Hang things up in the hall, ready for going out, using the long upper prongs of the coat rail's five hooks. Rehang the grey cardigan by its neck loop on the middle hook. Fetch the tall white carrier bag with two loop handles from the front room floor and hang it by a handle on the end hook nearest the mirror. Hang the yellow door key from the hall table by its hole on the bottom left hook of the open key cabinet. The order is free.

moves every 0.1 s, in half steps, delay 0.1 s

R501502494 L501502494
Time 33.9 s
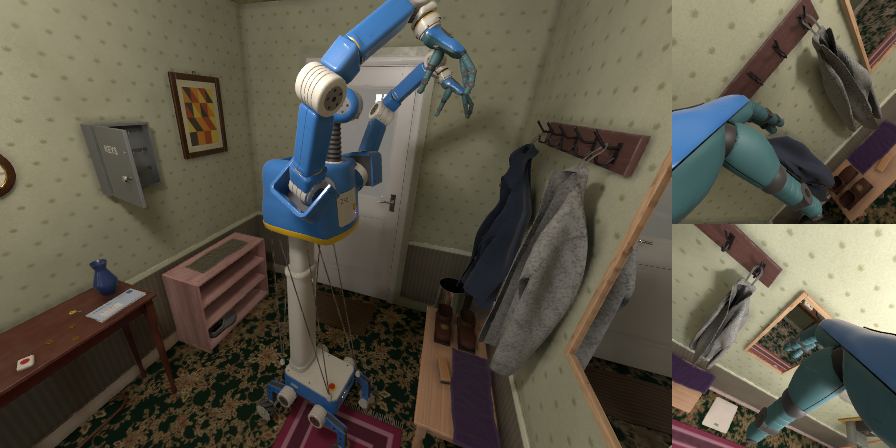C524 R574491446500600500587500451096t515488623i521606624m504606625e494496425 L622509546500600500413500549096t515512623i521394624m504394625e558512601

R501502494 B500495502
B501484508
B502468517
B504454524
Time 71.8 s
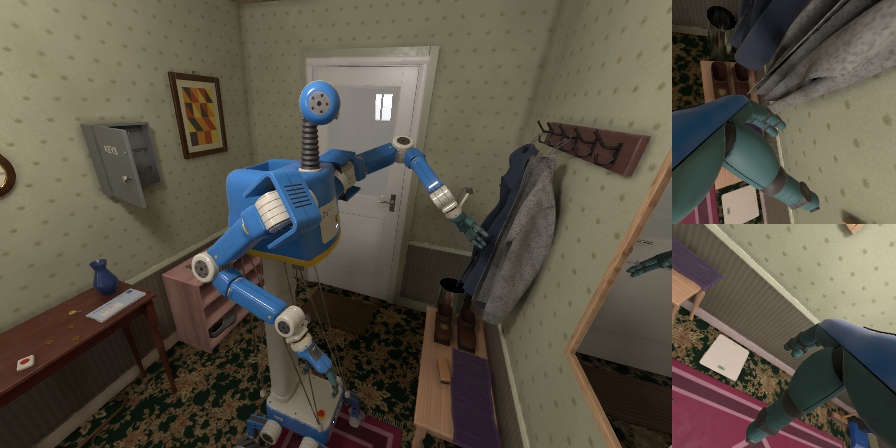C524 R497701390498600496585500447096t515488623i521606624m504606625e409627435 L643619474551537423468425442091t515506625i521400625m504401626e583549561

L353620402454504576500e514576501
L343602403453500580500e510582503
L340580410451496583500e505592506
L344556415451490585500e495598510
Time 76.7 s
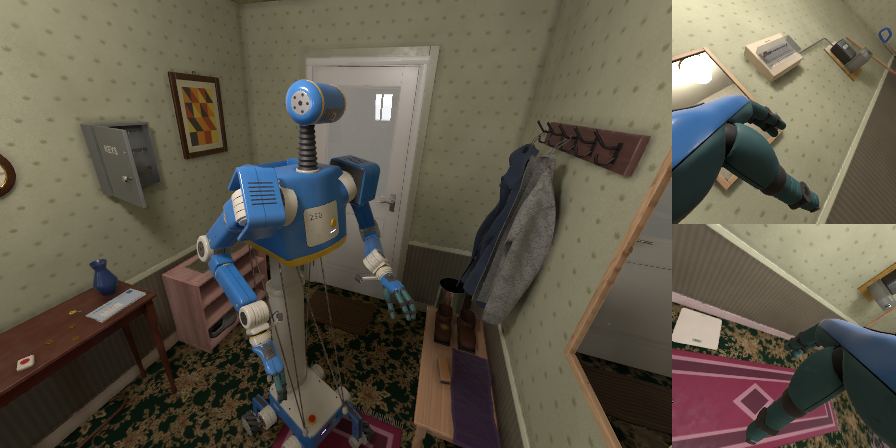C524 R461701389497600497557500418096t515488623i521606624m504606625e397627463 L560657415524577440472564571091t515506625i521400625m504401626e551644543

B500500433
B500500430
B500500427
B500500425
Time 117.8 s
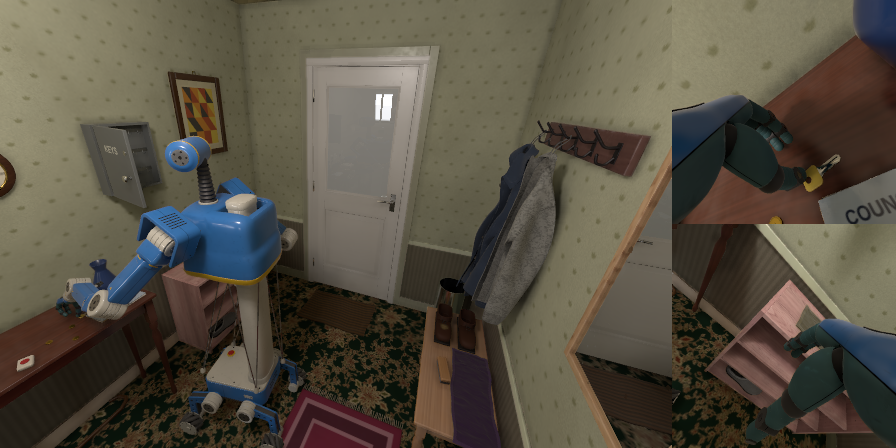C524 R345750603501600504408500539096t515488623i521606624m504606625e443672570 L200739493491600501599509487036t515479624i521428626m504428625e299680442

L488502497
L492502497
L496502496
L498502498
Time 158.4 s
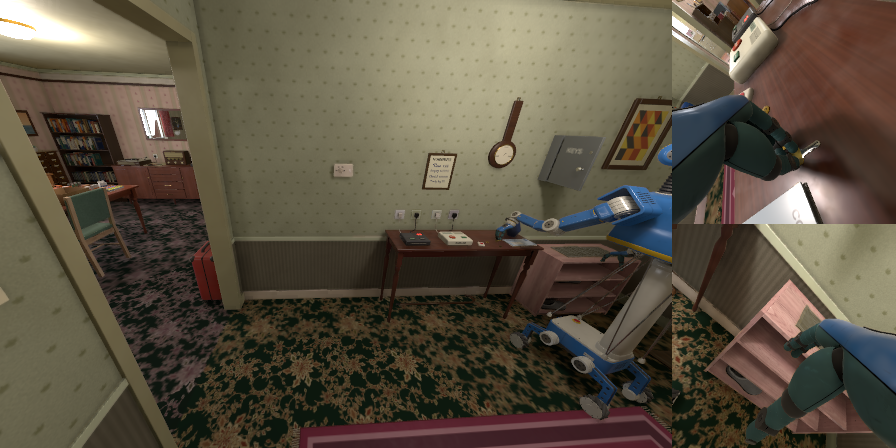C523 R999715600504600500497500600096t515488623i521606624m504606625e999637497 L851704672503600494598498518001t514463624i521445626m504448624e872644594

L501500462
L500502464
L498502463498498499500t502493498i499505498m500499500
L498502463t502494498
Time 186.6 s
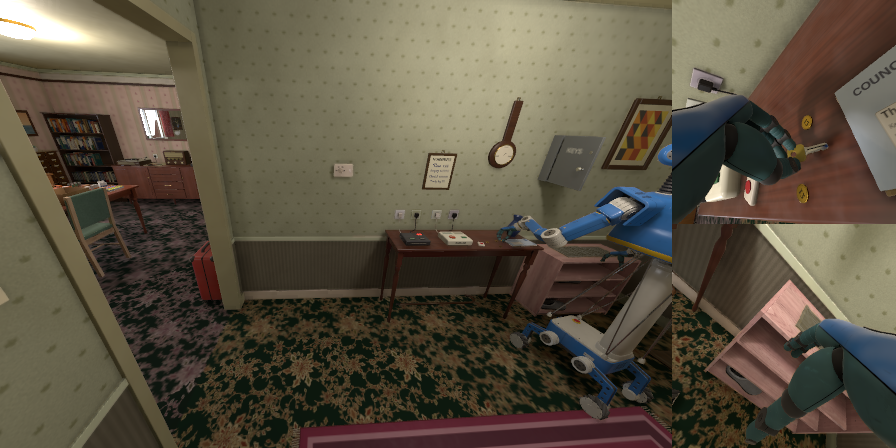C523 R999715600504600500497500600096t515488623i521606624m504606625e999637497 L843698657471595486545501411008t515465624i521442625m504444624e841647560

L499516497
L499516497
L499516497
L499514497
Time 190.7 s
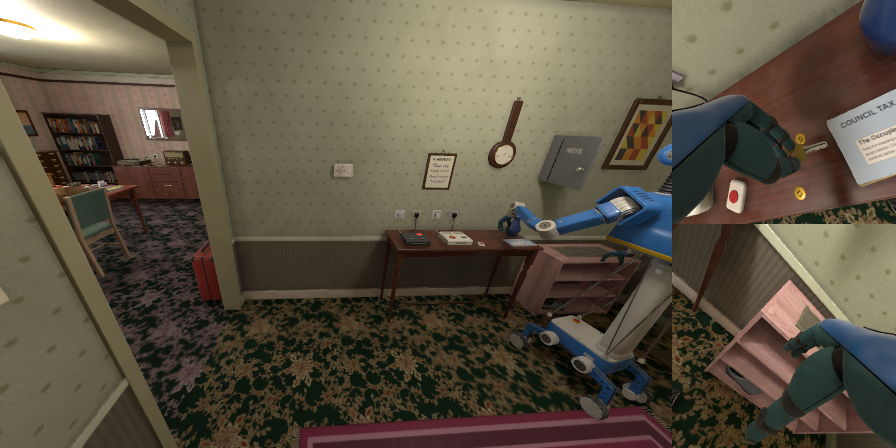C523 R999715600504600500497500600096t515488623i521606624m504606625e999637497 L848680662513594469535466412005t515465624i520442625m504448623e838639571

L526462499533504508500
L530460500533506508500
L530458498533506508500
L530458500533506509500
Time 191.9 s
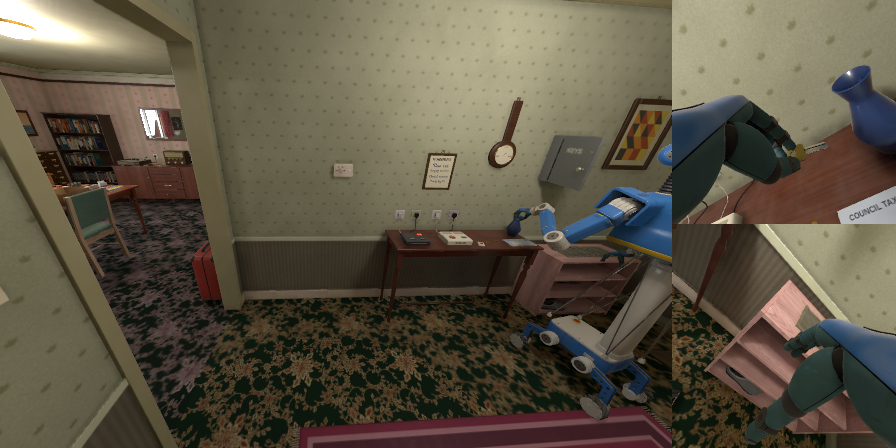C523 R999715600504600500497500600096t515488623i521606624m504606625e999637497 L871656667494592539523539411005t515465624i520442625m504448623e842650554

L568470511535506508500
L567470509535506508500e550530515
L562472509533506509500e549526517
L560474510533506509500e551524518
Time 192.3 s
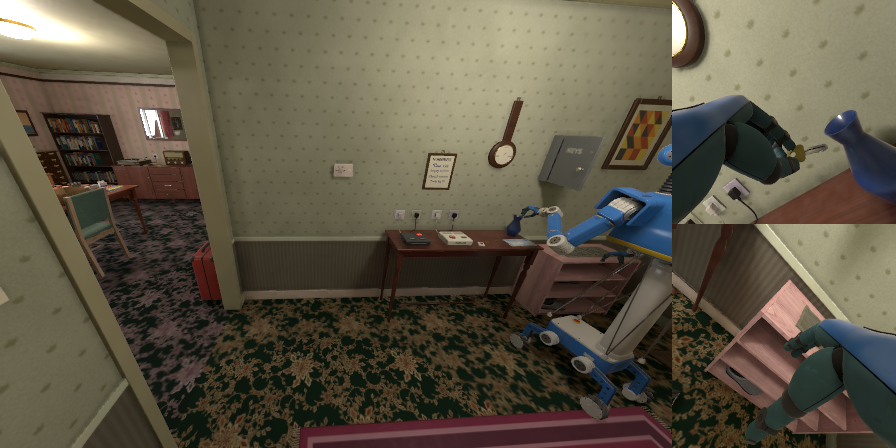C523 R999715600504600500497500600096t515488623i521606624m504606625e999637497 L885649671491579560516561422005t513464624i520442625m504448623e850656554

L552478510527504507500
L540482506523504506500
L527488503516504503500
L516492502510502501500
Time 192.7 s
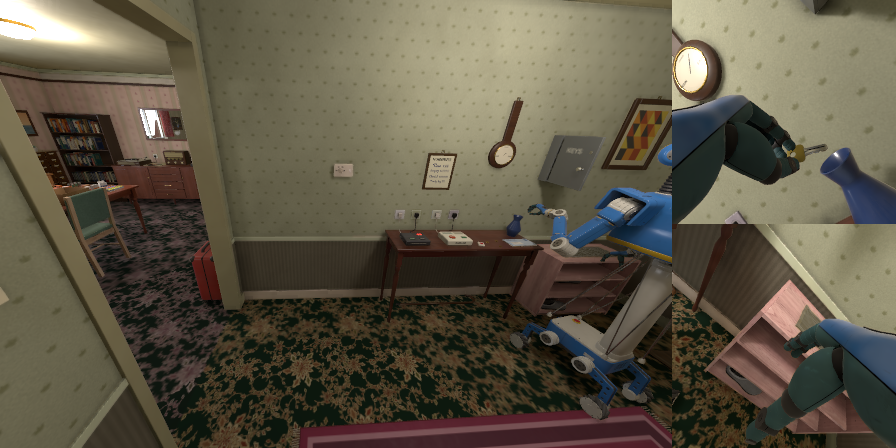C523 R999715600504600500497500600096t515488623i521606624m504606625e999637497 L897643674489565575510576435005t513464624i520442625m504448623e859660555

L507496498506500500500
hold
Lt504488497i500513495
hold
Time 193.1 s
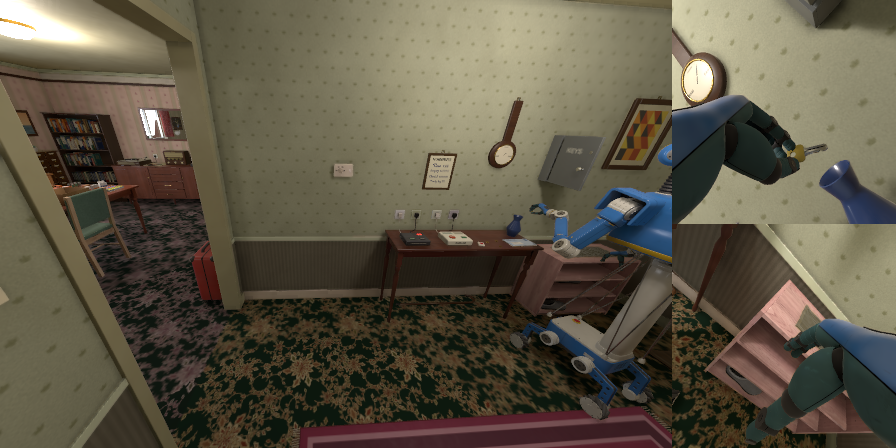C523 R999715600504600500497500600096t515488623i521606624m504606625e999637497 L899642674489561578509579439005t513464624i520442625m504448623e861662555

hold
hold
L496500499
hold
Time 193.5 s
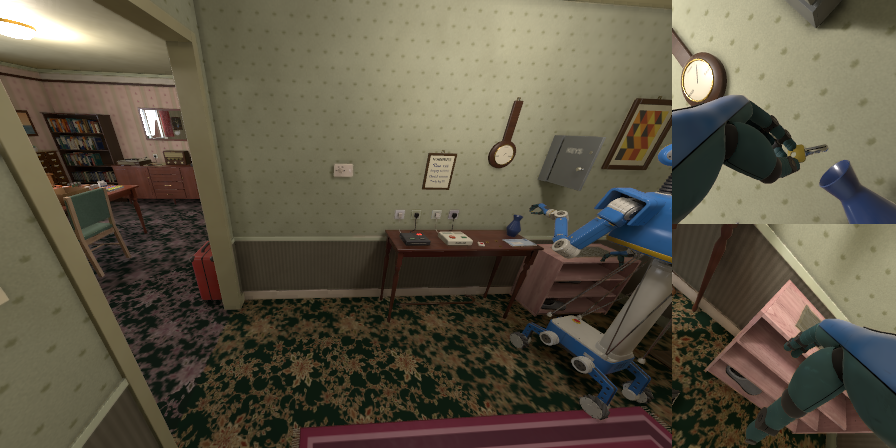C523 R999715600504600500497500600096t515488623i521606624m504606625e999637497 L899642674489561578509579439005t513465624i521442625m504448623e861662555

hold
Lt502489496i499506498m500501500
Lt501492497
Lt500505501i500494502m500496502
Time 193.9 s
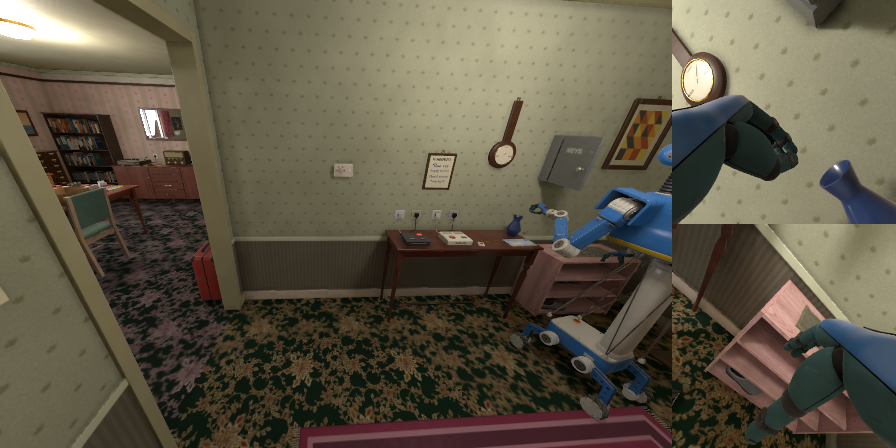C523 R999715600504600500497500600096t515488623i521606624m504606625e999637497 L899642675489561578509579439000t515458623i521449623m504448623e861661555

Lt501501501i500497501m500497502
Lt501496499i500501500m500500501
R499500497 Lt501491497i500505498m500503499
L499502496499502502500t501496498i500502499m500500499
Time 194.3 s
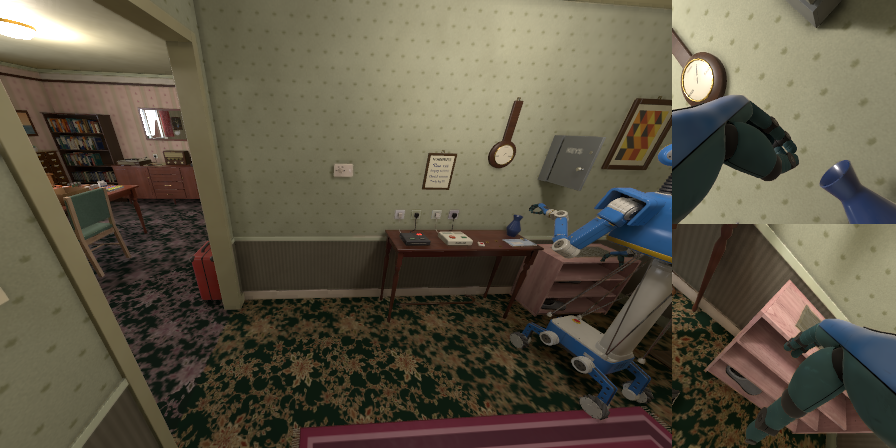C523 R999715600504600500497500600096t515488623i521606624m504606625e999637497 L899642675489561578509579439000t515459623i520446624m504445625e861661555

L498504493497506503500t500507501i500493501m500492501
L500506489496512505500t500517502i500487501m500487501
L498510487493518508500t500518502i500486501m500487501
L500514483490526511500m500491500
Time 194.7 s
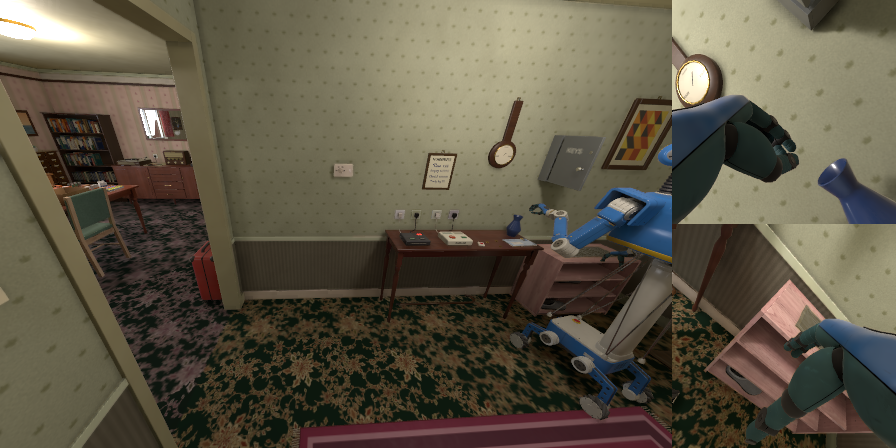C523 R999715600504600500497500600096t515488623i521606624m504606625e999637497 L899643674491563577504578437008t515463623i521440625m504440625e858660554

L498516480486530514500
L498518480486532514500
L500520481486534516500
L502518482486534516500
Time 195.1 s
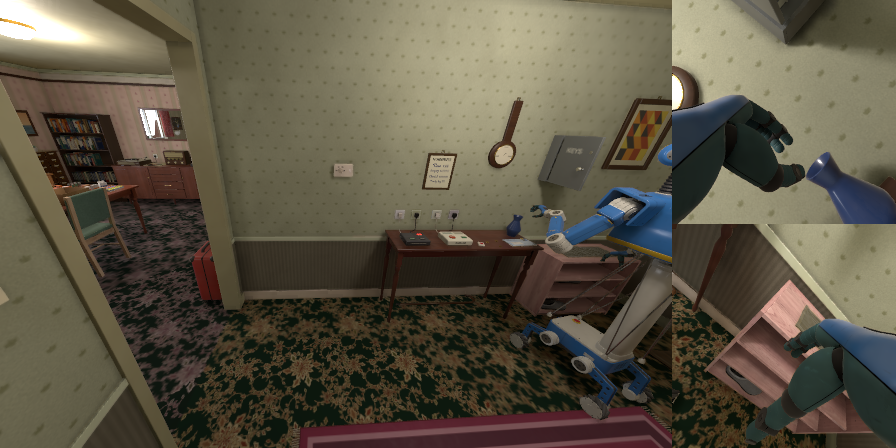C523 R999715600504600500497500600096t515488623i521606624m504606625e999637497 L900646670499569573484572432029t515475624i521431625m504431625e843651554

L503518480486534516500
L501518479486532514500
L501518479485532514500
L500518481484532516500
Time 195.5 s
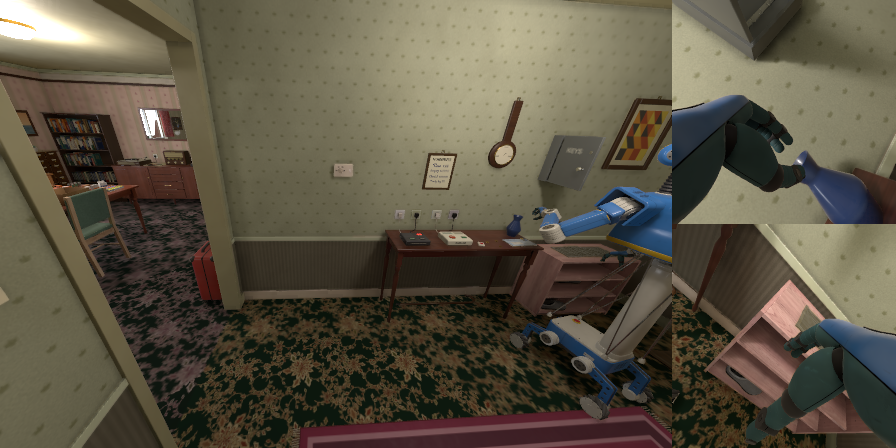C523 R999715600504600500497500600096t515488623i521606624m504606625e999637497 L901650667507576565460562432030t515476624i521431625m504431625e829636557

L500518481486534516500
L502520482486534516500
L503520480486534514500
L503518480485534514500
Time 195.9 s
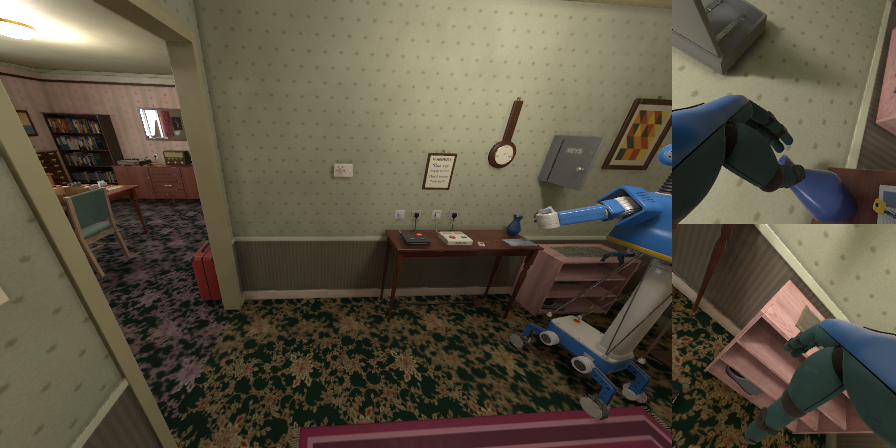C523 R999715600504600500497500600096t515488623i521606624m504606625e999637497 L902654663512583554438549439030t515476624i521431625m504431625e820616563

L503518480484532516500
L504516482486530516500
L505518480486530514500
L506516483487528512500
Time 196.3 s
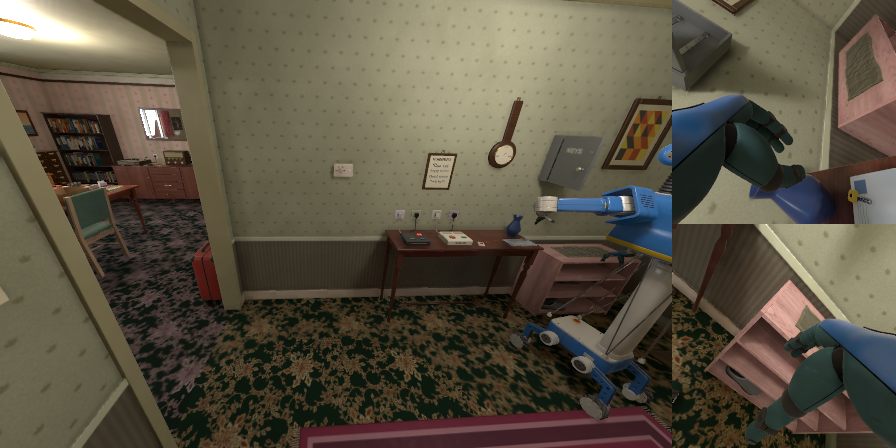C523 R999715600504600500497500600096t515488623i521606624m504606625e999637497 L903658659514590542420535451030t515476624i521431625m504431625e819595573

L503516484487526512500
L503516484489526513500
L502516484488528515500e603388592
L503518480486530516500e616408587
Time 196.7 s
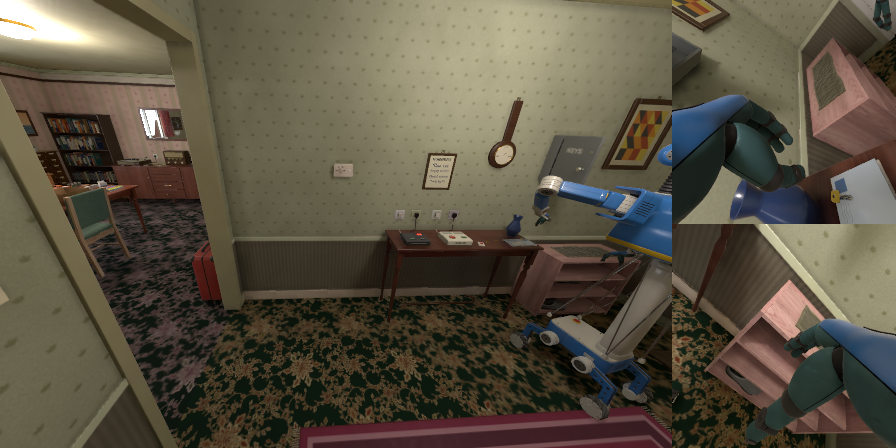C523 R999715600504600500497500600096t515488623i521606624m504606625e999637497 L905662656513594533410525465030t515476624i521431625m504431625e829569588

L501520479483532517500e613432576
L501520479485532518500e603456564
L502522477485532518500e589478555
L504520478486532516500e581490548
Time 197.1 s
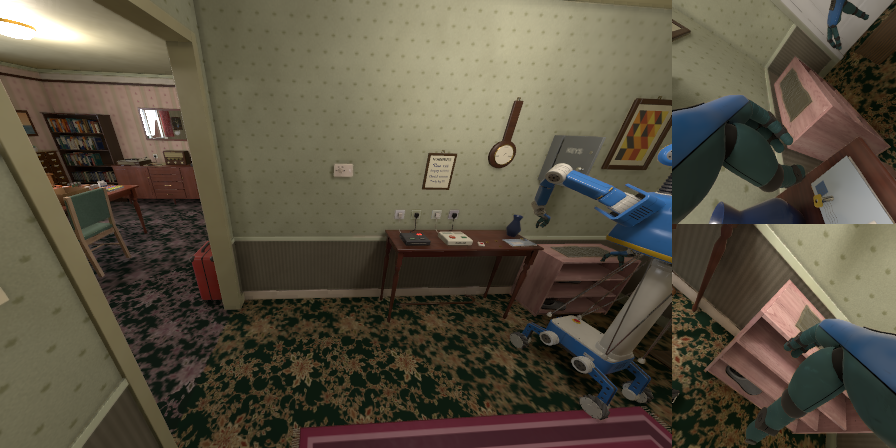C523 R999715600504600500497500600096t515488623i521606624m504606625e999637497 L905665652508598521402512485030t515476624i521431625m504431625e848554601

L503520480486530514500e570502542
L504516482489526513500e559508536
L503512486492520510500e544508526
L501508490494512506500e535510521
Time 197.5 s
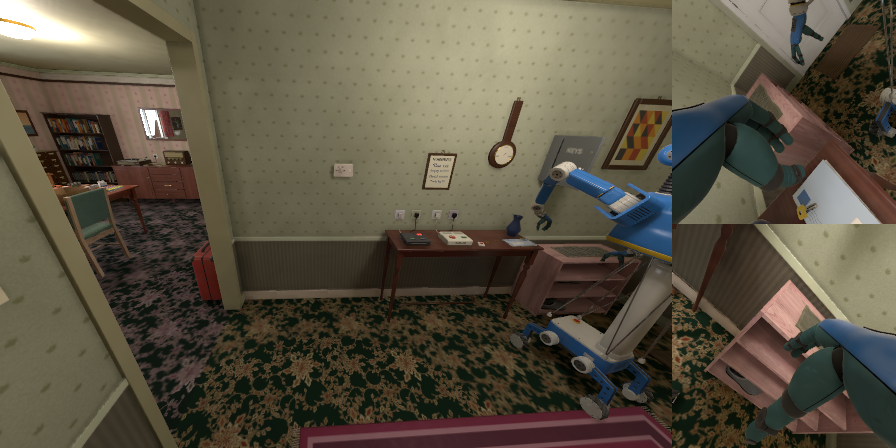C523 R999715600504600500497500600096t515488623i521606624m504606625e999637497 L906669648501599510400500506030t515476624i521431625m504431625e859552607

L500506494497506503500e526510516
hold
hold
L499500497500500500500
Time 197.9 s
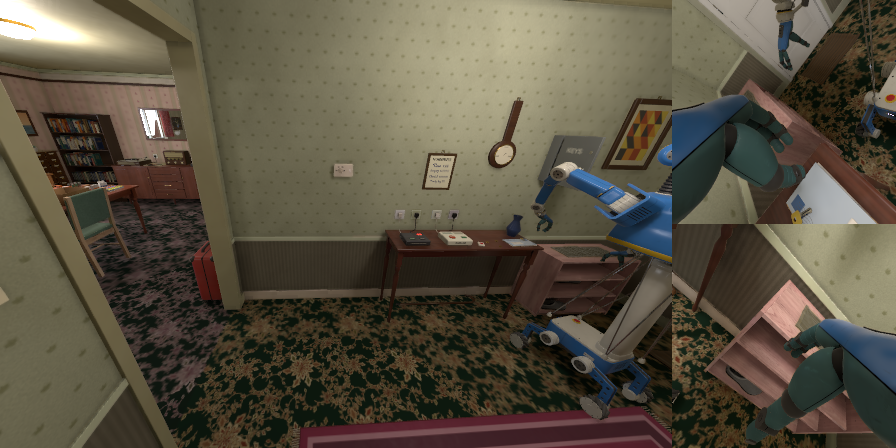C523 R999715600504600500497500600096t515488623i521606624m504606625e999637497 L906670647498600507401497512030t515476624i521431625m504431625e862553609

hold
B501502498
B508509491
B518520478
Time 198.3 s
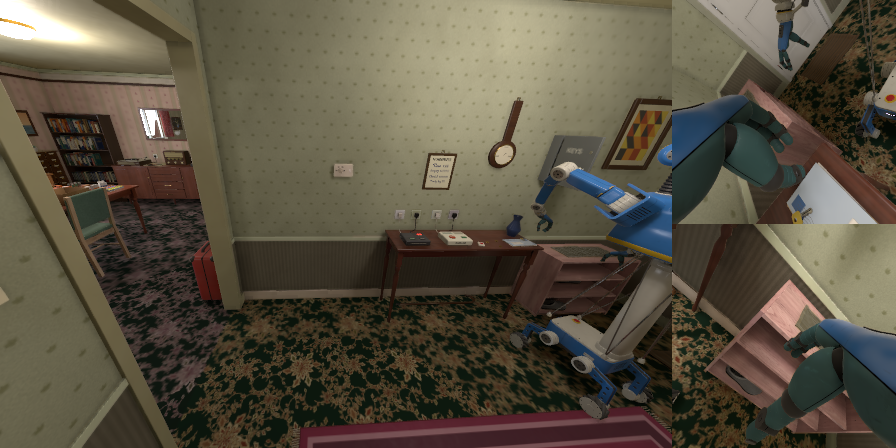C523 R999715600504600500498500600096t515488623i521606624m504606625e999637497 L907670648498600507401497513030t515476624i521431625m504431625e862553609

B529531466
B535538459
B537541456
B533537460
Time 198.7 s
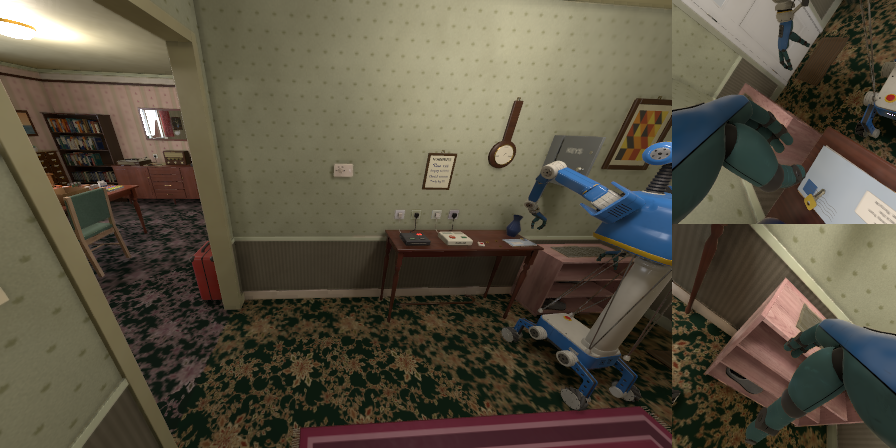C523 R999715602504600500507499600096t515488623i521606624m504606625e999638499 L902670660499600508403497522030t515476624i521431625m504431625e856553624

B525527470
B514514483
hold
hold
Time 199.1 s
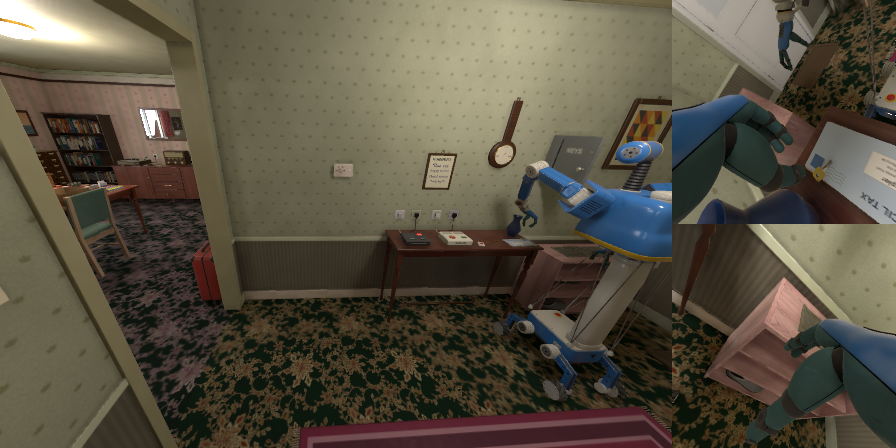C523 R996715606505600499515500599096t515488623i521606624m504606625e992638503 L899672672501600507404499529030t515476624i521431625m504431625e853554641

hold
hold
hold
hold
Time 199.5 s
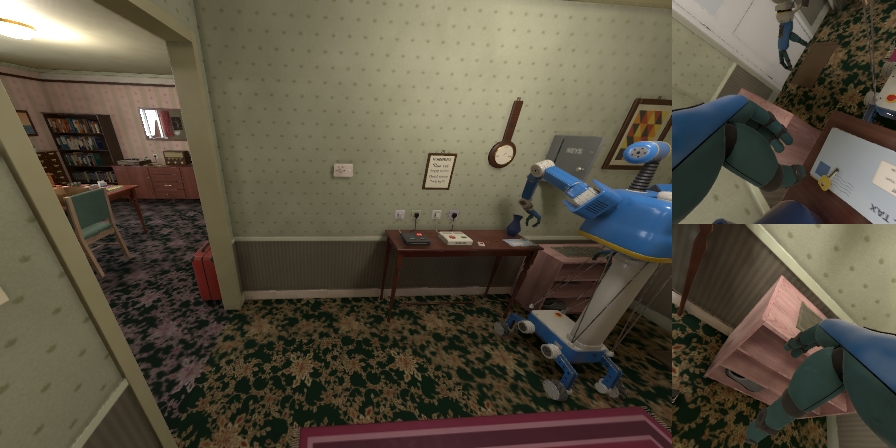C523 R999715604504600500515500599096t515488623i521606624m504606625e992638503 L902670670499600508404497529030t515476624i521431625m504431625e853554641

hold
hold
hold
hold
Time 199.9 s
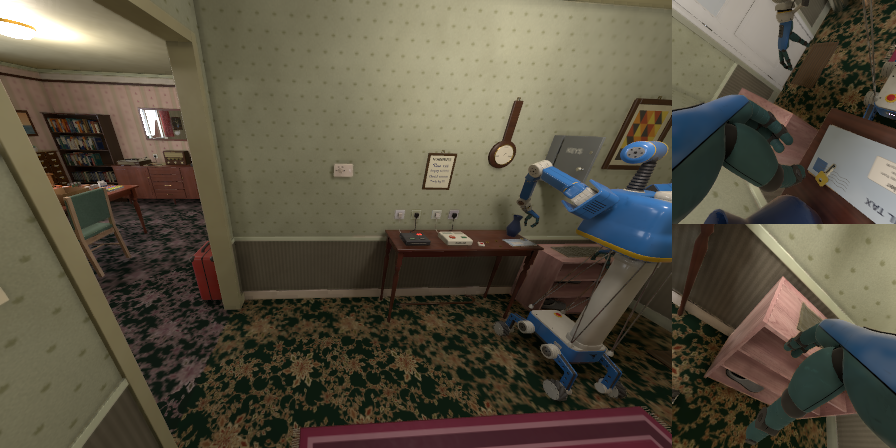C523 R998715605504600500515500599096t515488623i521606624m504606625e992638503 L901671670500600507404498529030t515476624i521431625m504431625e853554641

L502506501500498500500t500496500i500504500m500504500
L503516503500496500500e494520506
L506532506500494500500t500496500i500504500m500504500e490538511
L509544512500492500500t500497500m501500500e486552514
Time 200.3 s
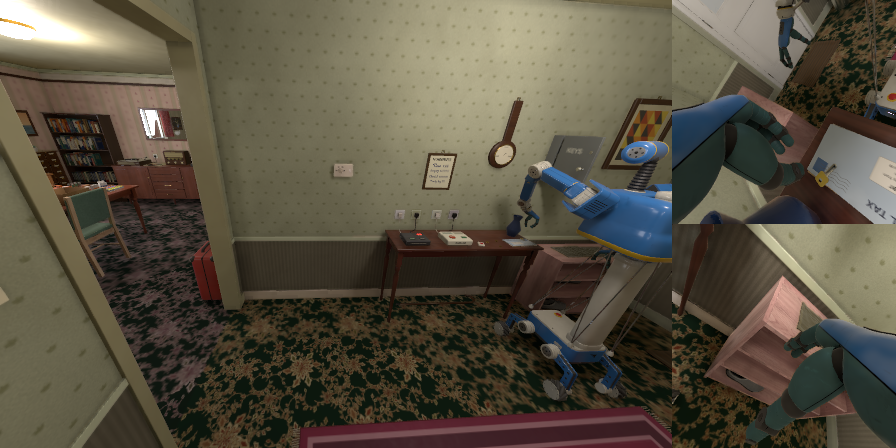C523 R998715605504600500515500599096t515488623i521606624m504606625e992638503 L902673671499600507404497528023t515472624i521434625m504434625e852555642

L510556514500490500500t500499500m500501500e490560516
L512562515500488500500t500496499i500503499m500501500e498564516
L511560512500490500500t500501500i501500500m500499500
L509552512502492501500t500496500i500503500m500501500
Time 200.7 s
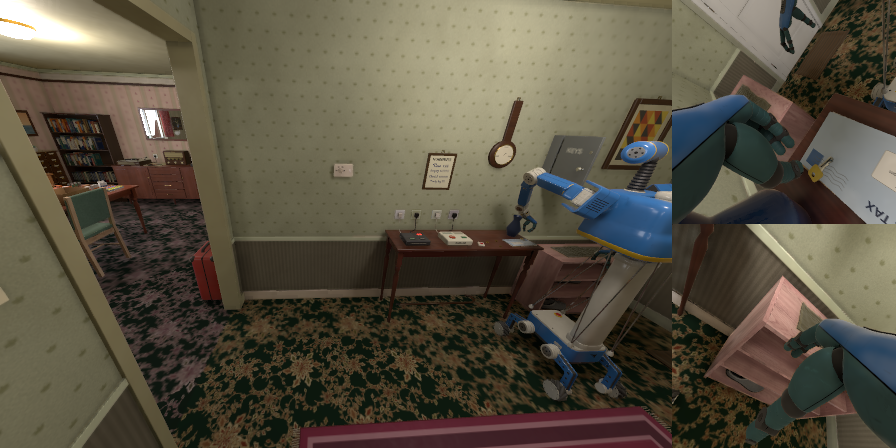C523 R998715605504600500515500599096t515488623i521606624m504606625e992638503 L904685674499600507402497521018t516469624i521437625m504436625e851567645

L504544508t500492498i500505499m500502499
L501536504t501490497i500507498m500504499
L499530502501500498500t499504501i500497501m500500501
L499524502
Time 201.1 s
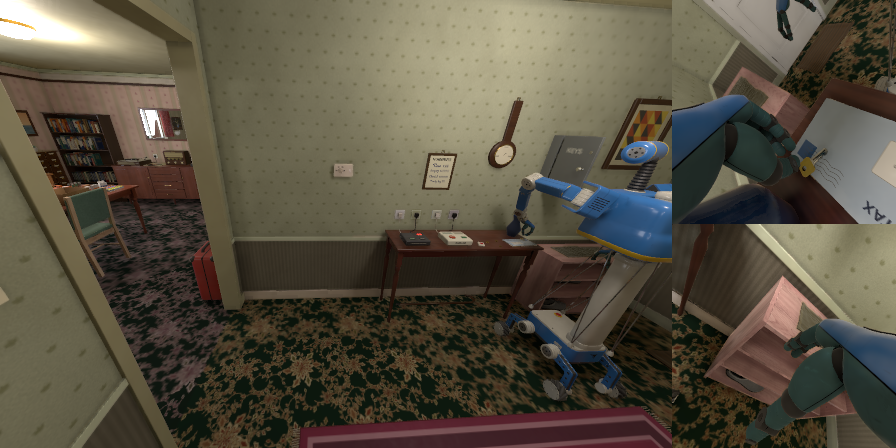C523 R998715605504600500515500599096t515488623i521606624m504606625e992638503 L905695676498600507402497518007t516462622i521442624m504438624e852577647

L499516502t499508502m500498501
L499510502i500498500
hold
hold
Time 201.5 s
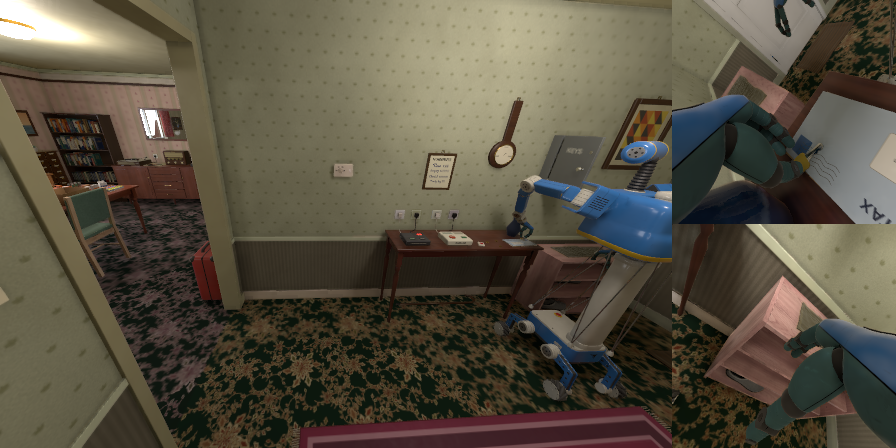C523 R998715605504600500515500599096t515488623i521606624m504606625e992638503 L905699677499600507402498518020t515471624i521436625m504436625e852581647

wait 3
L501496498
L501494498
hold
hold
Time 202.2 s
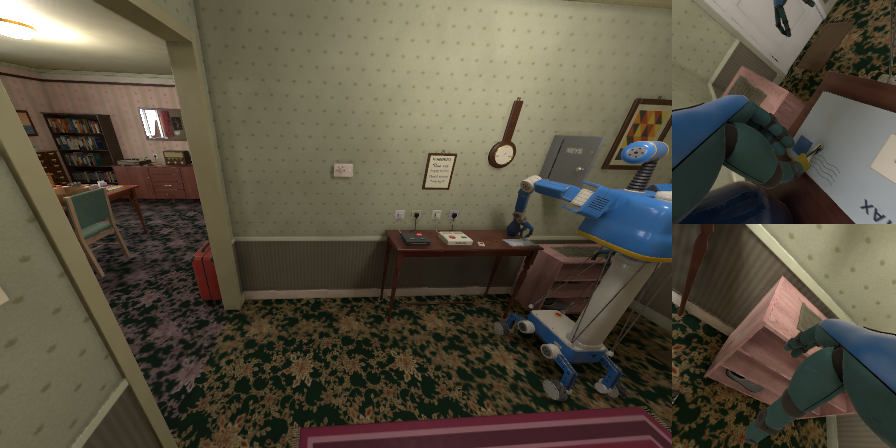C523 R998715605504600500515500599096t515488623i521606624m504606625e992638503 L905698677499600507402498518020t515471624i521436625m504436625e852581647

hold
L499500497
L498504499
L496510499
L496512499
L496512499
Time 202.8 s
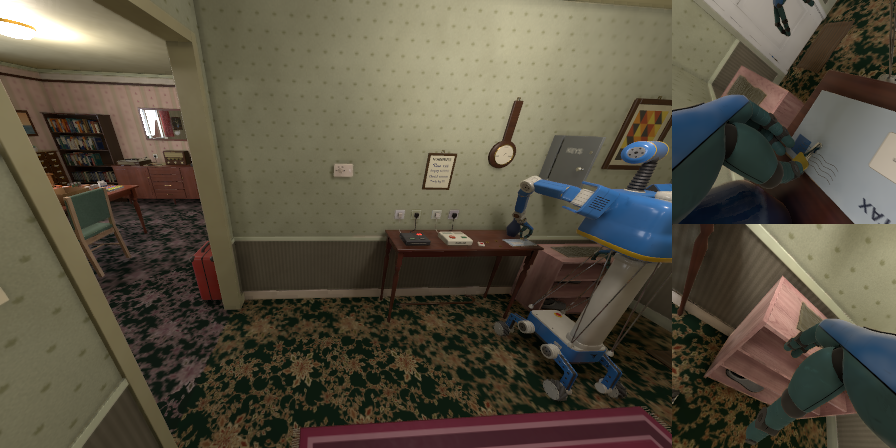C523 R998715605504600500515500599096t515488623i521606624m504606625e992638503 L905699677499600507402498518020t515471624i521436625m504436625e852582647

L499508497
L499504497
hold
L500500500
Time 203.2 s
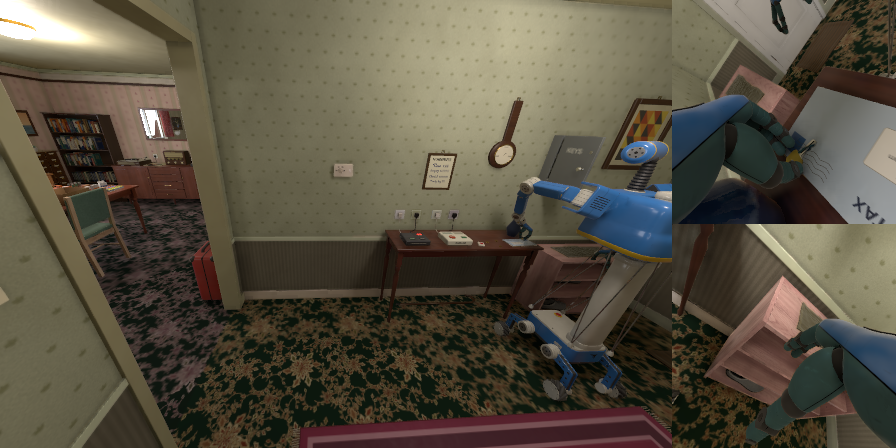C523 R998715605504600500515500599096t515488623i521606624m504606625e992638503 L904702677499600507402498518020t515471624i521436625m504436625e852585647

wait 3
L499498497
L499500497
hold
L498502499
hold
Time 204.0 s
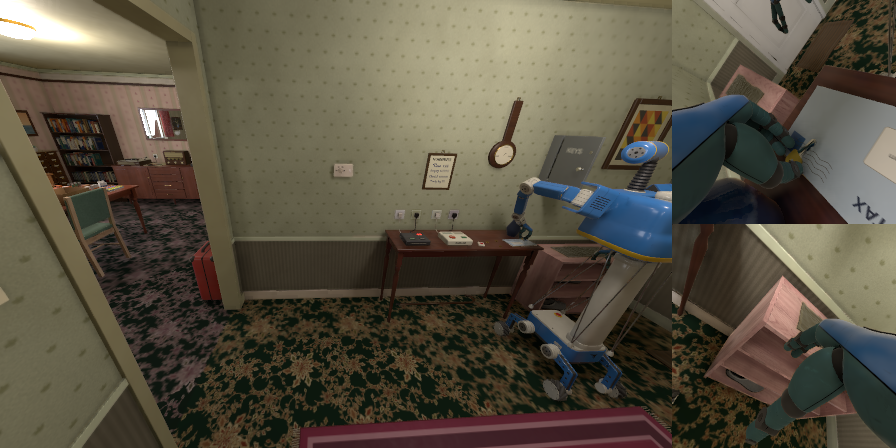C523 R998715605504600500515500599096t515488623i521606624m504606625e992638503 L904702677499600507402498518020t515471624i521436625m504436625e852585647

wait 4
L498502499500502500500
Li501499501
L499502497499500497500
Li500498501
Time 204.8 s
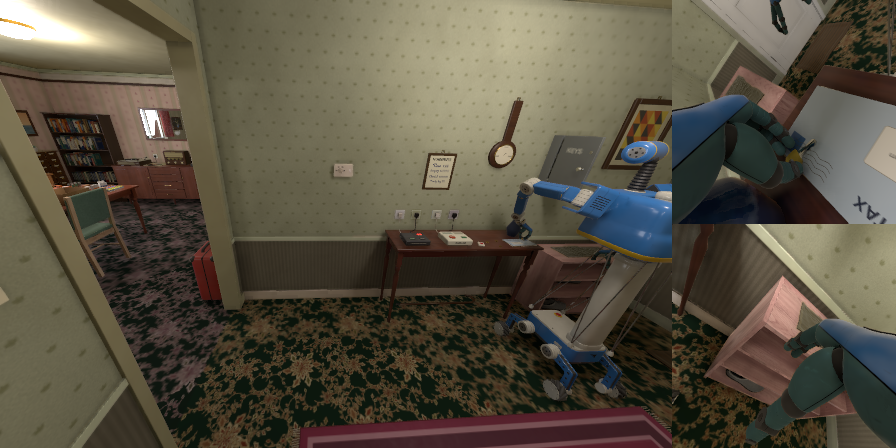C523 R998715605504600500515500599096t515488623i521606624m504606625e992638503 L904702677499600507402498519020t515471624i521436625m504436625e852585647

hold
hold
L499502497
L499502497501500498500
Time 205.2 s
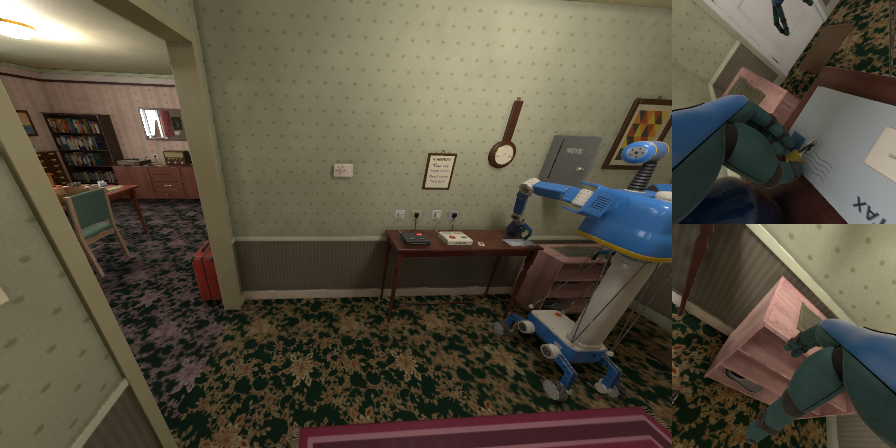C523 R998715605504600500515500599096t515488623i521606624m504606625e992638503 L904702677501600507402500518020t515471624i521437625m504436625e852586647

Li500497501
L497502497499500496500
hold
hold
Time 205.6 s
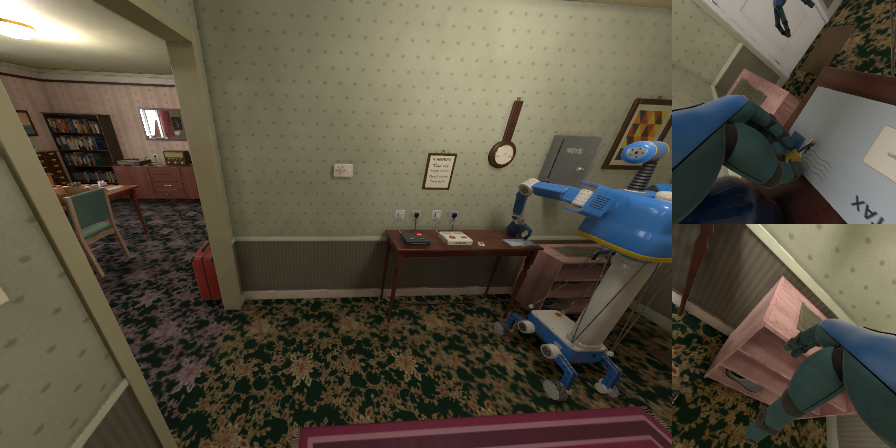C523 R998715605504600500515500599096t515488623i521606624m504606625e992638503 L904702677503600506402502518020t515471624i521436626m504436625e850587647

Li501498500
hold
hold
Lt500496500i500505500m500505500
hold
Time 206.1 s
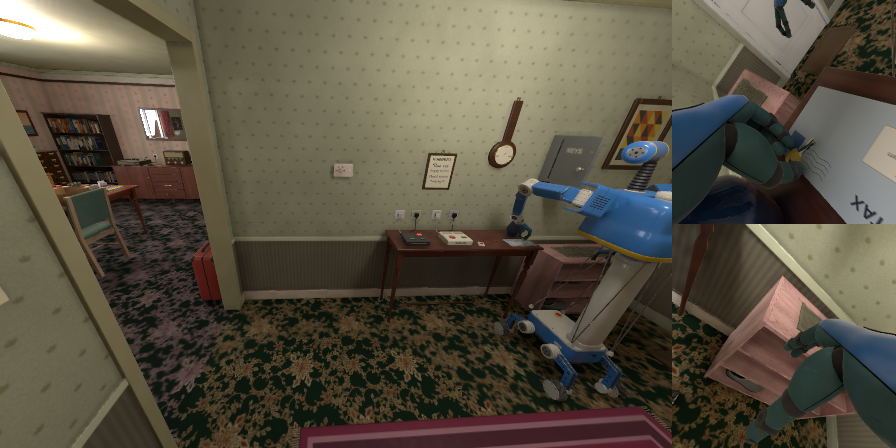C523 R998715605504600500515500599096t515488623i521606624m504606625e992638503 L904702677503600506402502518020t515471624i522435626m504436625e850587647

Lt500496500i500506500m500505500
Lt500496500i500506500m500506500
Lt500496500i500506500m500505500
L499504497t500496500i500507499m500506499
